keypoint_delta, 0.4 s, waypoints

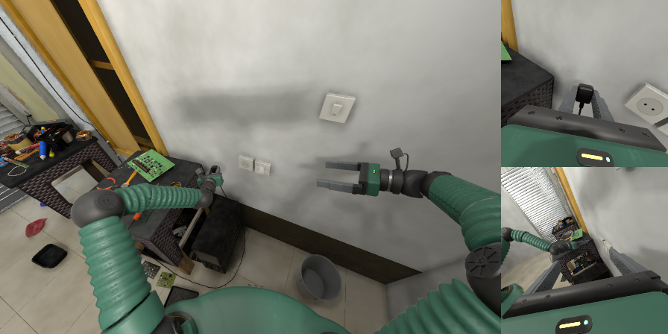R 251 417 374, -82 33 47, 54 16 83, 110. L -190 649 606, -3 37 93, 99 -13 8, 33. Base. Head 6 46. Camera 740, 0 72 70, 100 0 0

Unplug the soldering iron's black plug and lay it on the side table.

R500500500500500499500500499 L430474564393568451462558440 B500500500
